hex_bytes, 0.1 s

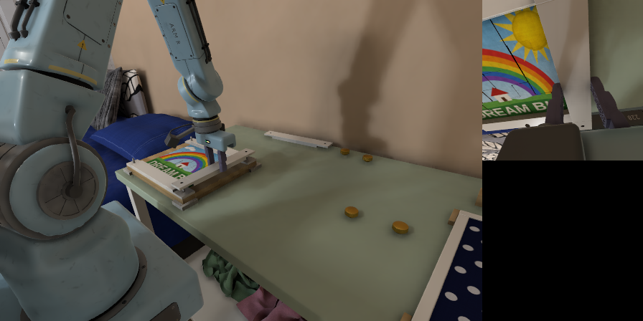R -101 286 615, 0 100 0, 70 0 -71, 35. Base. Camera 341, -4 42 91, 100 10 0

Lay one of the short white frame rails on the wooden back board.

7FD7FF820800800800A5F800800800
